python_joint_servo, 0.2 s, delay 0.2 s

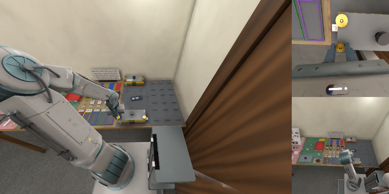R joints 25 24 -62 141 41 34 -38, 113 -303 85, 0 0 -100, -99 -13 0, 24. Torso joints 545. Base. Head -91 47. Camera -78 70 704, -1 -68 -74, -100 2 0
arm.servo_j([0.432, 0.420, -1.086, 2.468, 0.712, 0.589, -0.663])
arm.gripper.move(0.024)
torso.move(0.545)
base.move(0.000, 0.000, 0.000)
head.move(-1.591, 0.827)

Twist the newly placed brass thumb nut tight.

arm.servo_j([0.290, 0.590, -1.293, 2.469, 0.935, 0.730, 0.028])
arm.gripper.move(0.020)
head.move(-1.590, 0.827)
